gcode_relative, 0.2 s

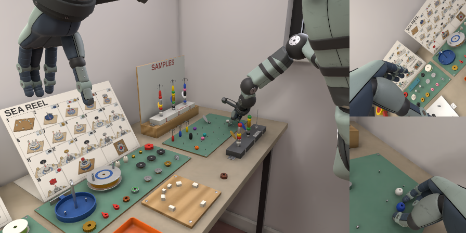R 593 -408 799, 42 7 -91, 19 -98 1, 14, tips 13 21 105, 13 57 105, 6 37 62, -8 34 56. L 435 503 1198, -1 0 -100, -100 0 1, 81, tips 13 10 103, 18 -89 104, 3 -89 105, -11 -90 102. Base. Camera 108 697 1294, 56 -75 -36, -81 -59 -3

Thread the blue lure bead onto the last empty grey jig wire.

T1 G91 G1 X-0.1 Y0.0 Z-1.4 A0.0 B0.0 C0.0 S5.6
T1 M100 (thumb) 0.0 2.1 0.0
T1 M100 (index) 0.0 -3.0 0.0
T2 G91 G1 X-0.3 Y0.4 Z-0.1
